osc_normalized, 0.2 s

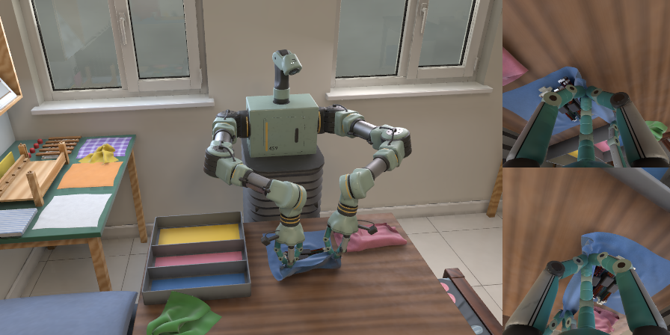R 613 -62 81, 6 0 -100, -100 7 -6, 0, tips 0 -5 147, 9 6 146, -5 3 147. L 594 92 91, 7 -16 -98, 100 7 6, 3, tips 0 8 148, 8 -5 147, -9 -5 148. Base. Camera 1643 -267 973, -88 8 -47, 10 100 -2

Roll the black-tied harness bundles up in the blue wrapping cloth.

[-0.064, -0.024, 0.035, -0.005, -0.057, 0.001, 0.54, 0.000, 0.000, 0.000, 0.000, 0.000, 0.000, 0.000, 0.000, 0.000, -0.035, 0.001, 0.013, 0.028, -0.047, 0.010, 0.96, 0.000, 0.000, 0.000, 0.000, 0.000, 0.000, 0.000, 0.000, 0.000, 0.000, 0.000, 0.000]
